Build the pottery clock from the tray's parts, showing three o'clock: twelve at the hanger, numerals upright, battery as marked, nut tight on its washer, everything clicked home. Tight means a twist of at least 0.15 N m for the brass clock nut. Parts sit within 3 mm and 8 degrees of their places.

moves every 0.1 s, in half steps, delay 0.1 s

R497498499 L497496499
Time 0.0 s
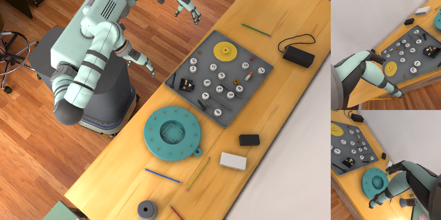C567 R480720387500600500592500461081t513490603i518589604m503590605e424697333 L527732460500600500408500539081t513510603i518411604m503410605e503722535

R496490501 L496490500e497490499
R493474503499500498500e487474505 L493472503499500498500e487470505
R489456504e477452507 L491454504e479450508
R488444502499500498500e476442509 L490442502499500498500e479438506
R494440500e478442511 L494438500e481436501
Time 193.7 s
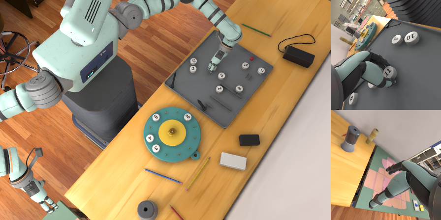C567 R405734271501600500554499416081t513490603i518589604m503590605e327710322 L566795436500600500560500580030t513481604i520438605m505439605e527728493

Lt501483495
L498494501t501483495i499510498m500510497
L498480501
L498464499
L493452483500496500500
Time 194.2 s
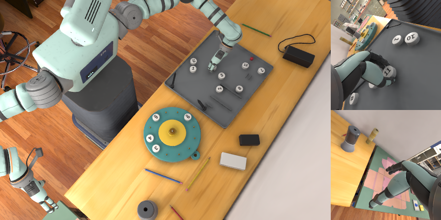C567 R405734271501600500554499416081t513490603i518589604m503590605e327710322 L566793436500600500560500580027t513480604i520440605m506440605e527726494

L488446464500490500500
L480462435500482500500
L472482408500474500500
L466494393498464501500
L463496384498456501500
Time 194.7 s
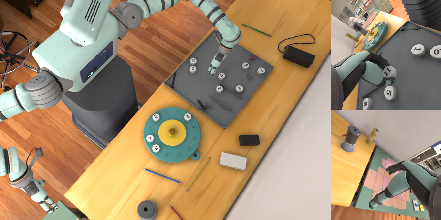C567 R405734271501600500554499416081t513490603i518589604m503590605e327710322 L561784419500600501546499589027t513480604i520440605m506440605e529724491

L462496380498450501500
L462496380498448499500e525506447
L462496380498446499500
L462496380498446499500
L462498380498446501500
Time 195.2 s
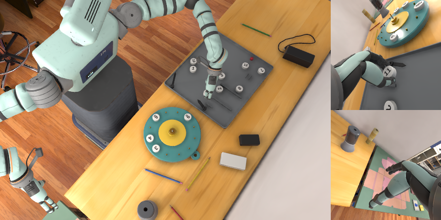C567 R405734271501600500554499416081t513490603i518589604m503590605e327709322 L552784386500600501500499600027t513480604i520440605m506440605e535726476

L462496378498446501500
L462496378498450499500
L463496382497454497500
L465496389498460499500
L468496399499468498500
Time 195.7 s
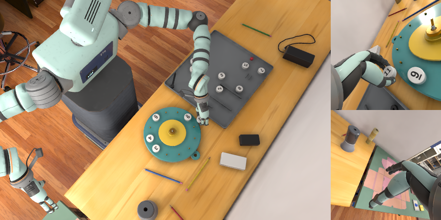C567 R405734271501600500554500416081t513490603i518589604m503590605e327709323 L542784353500600500455500589027t513480604i520440605m506440605e538733445

L475498424499478498500
L485500452499486498500
L494502479
L496504495
L499502502
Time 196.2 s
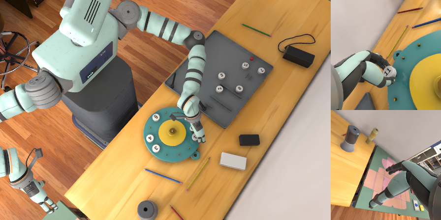C567 R405734271501600500554500416081t513490603i518589604m503590605e327709323 L537785338500600500442500582027t513480604i520440605m506440605e535735431

hold
hold
Lt502482495m499509498
hold
hold
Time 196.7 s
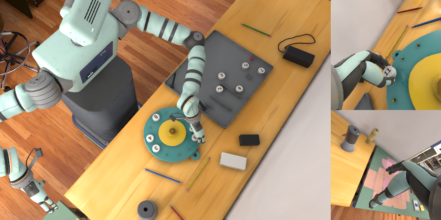C567 R405734271501600500554500416081t513490603i518589604m503590605e327709323 L537785338500600500442500582027t513480604i520440605m505441605e535735431

L501498504
hold
hold
L499496504
hold
hold
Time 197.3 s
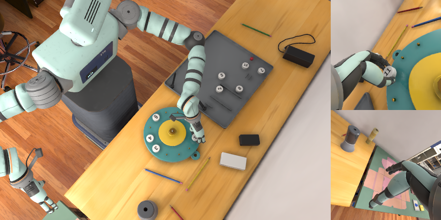C567 R405734271501600500554500416081t513490603i518589604m503590605e327709323 L537785338500600500442500582027t514480604i520440605m505441605e535735432

L499500504t503472490i498514496m500513495
L497504505498502501500t504463483i497519494m500518492
L497508505i497520493
L499508502t504462482i497522493m499520492
L499510502
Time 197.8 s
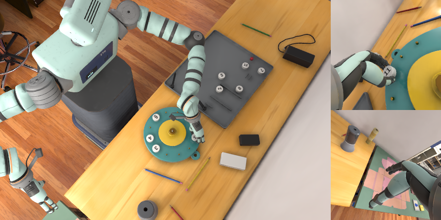C567 R405734271501600500554500416081t513490603i518589604m503590605e327709323 L537787339500600500443501582026t514479604i519440605m505441605e535737432

L499510502
L501510502
L501510502
L501514504
L501520504
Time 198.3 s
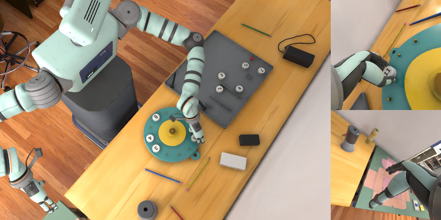C567 R404734271501600500554499416081t513490603i518589604m503590605e327709323 L537789339500600499443501582025t515479604i518441605m503442605e534738432

hold
hold
hold
hold
L501508504t502470488i500516495m501514494
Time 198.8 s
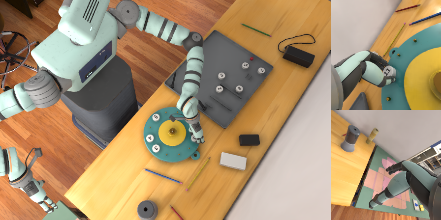C567 R404734271501600500554499416081t513490603i518589604m503590605e327709322 L537789339500600499443501582025t514479604i518441605m503442605e534738432

L501500504t500489498i500506499m501505499
L501498502t500501500i499500500m500499500
Lt499501500i499499500
L499498504500500500500t499500499i499498500m499498500
L499496504
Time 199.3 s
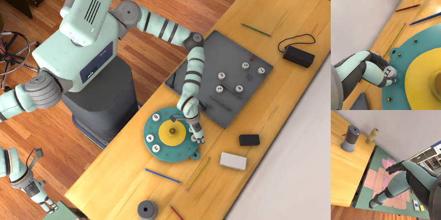C567 R405734271501600500554500416081t513490603i518589604m503590605e327709322 L537789339500600499443500582030t515482605i518439605m503441605e534738432

L499482504t499502500i500496500m500496500
L502468506t499507500i501492500m501493500
L507468517500496500500t498507500m502494500
L514476536500490500500t499504500i501498500m502497500
L526486563500482500500t499501500i501502500
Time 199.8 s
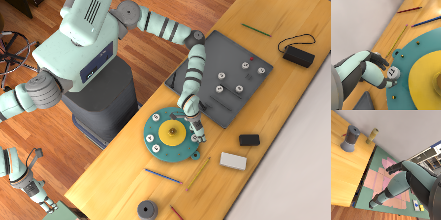C567 R405734271501600500554499416081t513490603i518589604m503590605e327709323 L538784341500600500441500581043t513488604i519431605m504434605e536735436

L539494589500474500500
L546498607501464502500t499499500
L551498617501456502500e509478585
L552498619500450500500t500499500
L552500618502446499500
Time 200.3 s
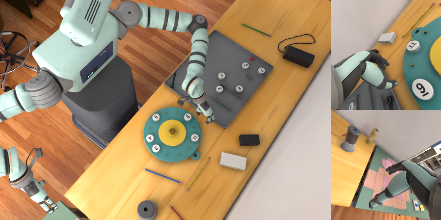C567 R405734271501600500554500416081t513490603i518589604m503590605e327710323 L550783367500600499419500558041t513488604i520434606m505434605e539730458

L553498616502446501500
L554500618502444501500
L552500620502446499500
L552498618500448500500
L551498617500454500500
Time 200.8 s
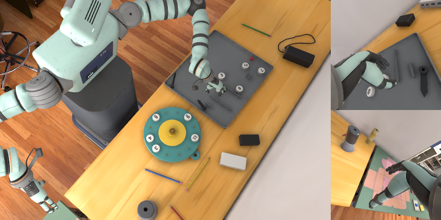C567 R405734271501600500554499416081t513490603i518589604m503590605e327710323 L564783399500600499401500511041t513487604i520434606m505434605e535723478

L549500609502464499500
L539500589502472501500
L528504565502480501500e488480524
L517510537502490499500
L506514513
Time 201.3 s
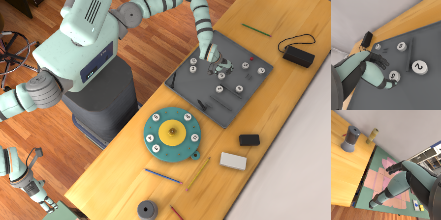C567 R405734271501600500554499416081t513490603i518589604m503590605e327709322 L575784423500600499401499483041t513487604i520434606m505434605e531718488

L499510504500498500500
hold
hold
hold
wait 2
L499498498
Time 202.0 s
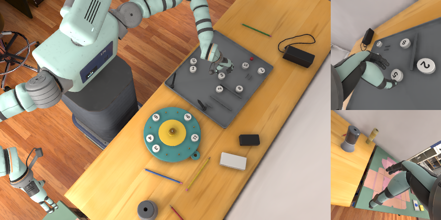C567 R405734271501600500554499416081t513490603i518589604m503590605e327709322 L575787424500600500402499482041t513487604i520434606m505434605e531718488

hold
hold
hold
L498504501499502498500
L500512500
L501522502
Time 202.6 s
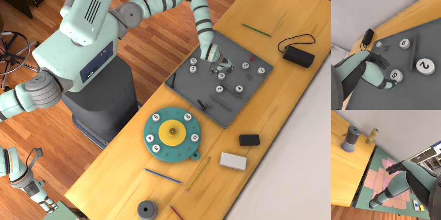C567 R405734271501600500554499416081t513490603i518589604m503590605e327709322 L575788423500600500401500483041t513487604i520434606m505434605e531719487

L501530502
L500524500
L498516501t500497500i500503500m501503500
L499510502t500492500i500509500m501508500
L499504502t500498500i500501500m500501500
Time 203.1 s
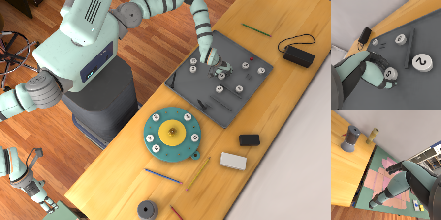C567 R405734271501600500554499416081t513490603i518589604m503590605e327709322 L576794423500600499401500483038t513486604i520435606m505435605e531723486

Lt500492499i500503499m500503499
Lt500501500i500505500m500504500
Li500505500
Lt500496500i500501500m500501500
L499494502t501486498i500502499m500502499
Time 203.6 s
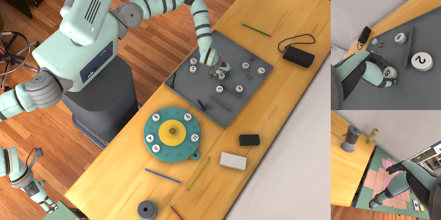C567 R405734271501600500554499416081t513490603i518589604m503590605e327709322 L576795423500600500401500483031t513484604i520441606m506441606e531723486

L498482501t502479494i499505498m499505497
L498466499500502500500t502481495i499507498m499507497
L487448491500510500500t501482495i499511498m499511497
L469438479500520500500m500511497
L448452463500538500500t501486496i499510498m500509497
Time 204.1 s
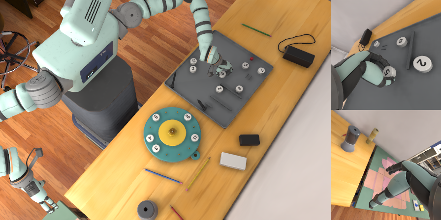C567 R405734271501600500554499416081t513490603i518589604m503590605e327709322 L573785421500600499400500491027t513479604i521440605m505439605e530718488

L429474445502554499500t501483496m500510497
L415488432500566500500t501482495i498510498
L405496427501574502500
L402500425501578502500e509510487
L402498425498580501500e511514478
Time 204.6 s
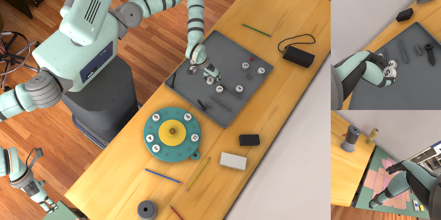C567 R405734271501600500554500416081t513490603i518589604m503590605e327709322 L552782405501600501410500544027t513480604i520441606m505440605e531718487

L400498424498580501500e514520469
L402498423498580501500
L402498425501580502500
L402498425501580502500
L402498423499578502500
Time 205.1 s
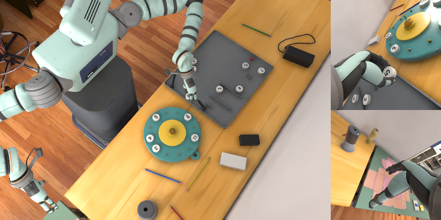C567 R405734271501600500554499416081t513490603i518589604m503590605e327709322 L523782382501600501472499596027t513480604i520441606m505440605e536725475

L402498423499578502500
L402498425498580501500
L402498425498578501500
L405498427501574502500
L412498431500568500500
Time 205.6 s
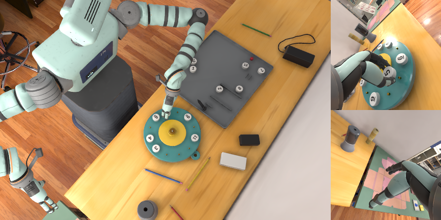C567 R405734271501600500554499416081t513490603i518589604m503590605e327709322 L500782363501600500537499593027t513480604i520441606m505440605e538730447

L429498445498554501500
L448502463499538502500
L472510481498520501500
L488514495498508501500
L496508501t501484496i499508498m501508498
